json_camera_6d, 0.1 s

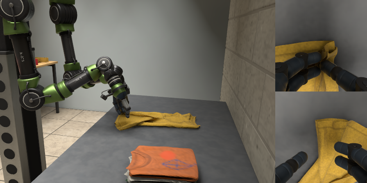R -63 100 1093, 20 89 41, -53 -25 81, 39, tips 0 -29 146, 12 28 147, -12 27 147. L -72 111 1298, 10 97 24, 36 -26 90, 0, tips 0 7 143, 12 -8 145, -12 -7 145. Base. Camera 1268, 1 -97 -26
{"right": {"position": [-0.063, 0.100, 1.093], "rotation": [-0.821, 0.381, -0.426, -0.534, -0.246, 0.809], "gripper": 0.039, "thumb": [0.000, -0.029, 0.146], "index": [0.012, 0.028, 0.147], "middle": [-0.012, 0.027, 0.147]}, "left": {"position": [-0.072, 0.111, 1.298], "rotation": [-0.930, 0.002, 0.368, 0.355, -0.259, 0.898], "gripper": 0.000, "thumb": [0.000, 0.007, 0.143], "index": [0.012, -0.008, 0.145], "middle": [-0.012, -0.007, 0.145]}, "base": [0.000, 0.000, 0.000]}

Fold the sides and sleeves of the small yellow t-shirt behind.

{"right": {"position": [-0.063, 0.100, 1.093], "rotation": [-0.821, 0.380, -0.426, -0.534, -0.246, 0.809], "gripper": 0.039, "thumb": [0.000, -0.028, 0.145], "index": [0.012, 0.027, 0.147], "middle": [-0.012, 0.027, 0.147]}, "left": {"position": [-0.072, 0.105, 1.296], "rotation": [-0.932, 0.030, 0.361, 0.347, -0.215, 0.913], "gripper": 0.000, "thumb": [0.000, 0.003, 0.141], "index": [0.012, -0.003, 0.144], "middle": [-0.012, -0.004, 0.144]}, "base": [0.000, 0.000, 0.000]}
